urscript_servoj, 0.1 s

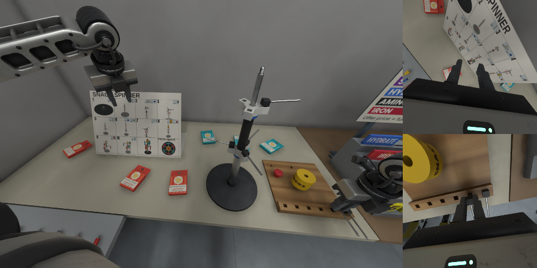R joints 99 60 -123 100 -91 63 26, 434 -320 60, 3 1 -100, 25 -97 0, 15. L joints 124 73 -108 109 -101 103 91, 424 427 303, 21 36 -91, 87 -50 0, 36. Torso joints 444. Base. Head 20 40. Camera 120 29 506, 72 26 -64, 34 -94 0
servoj([1.7279, 1.0428, -2.1460, 1.7525, -1.5867, 1.0968, 0.4456]) # right
rq_move(221) # right
servoj([2.1692, 1.2700, -1.8814, 1.9008, -1.7607, 1.7927, 1.5804]) # left
rq_move(172) # left
set_torso([0.444])
set_base([0.000, 0.000, 0.0000])
set_head([0.3477, 0.6996])

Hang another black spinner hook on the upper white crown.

servoj([1.8301, 1.0660, -2.1227, 1.8114, -1.5396, 1.2009, 0.4594]) # right
rq_move(255) # right
servoj([2.1703, 1.2695, -1.8806, 1.8999, -1.7598, 1.7941, 1.5796]) # left
set_base([0.000, 0.000, 0.0001])
